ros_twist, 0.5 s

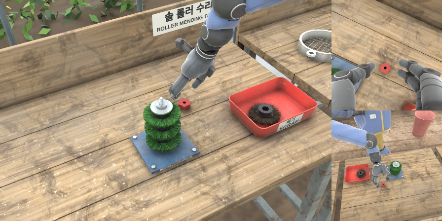R 840 -246 86, 44 -1 -90, 10 -99 6, 58, tips 0 -41 176, 15 40 178, -15 40 178. Base. Camera 245 348 746, 56 -49 -67, -68 -73 -4

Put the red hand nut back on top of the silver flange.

twist: {linear: {x: 0.001, y: 0.000, z: -0.025}, angular: {x: 0.00, y: 0.20, z: 0.00}}
gripper: {position: 0.054}
thumb: {thumb_x: 0.000, thumb_y: 0.006, thumb_z: 0.001}
index: {index_x: 0.000, index_y: -0.004, index_z: 0.000}
middle: {middle_x: 0.000, middle_y: -0.002, middle_z: 0.000}
cmd_vel: {linear: {x: 0.000, y: 0.000}, angular: {z: 0.000}}
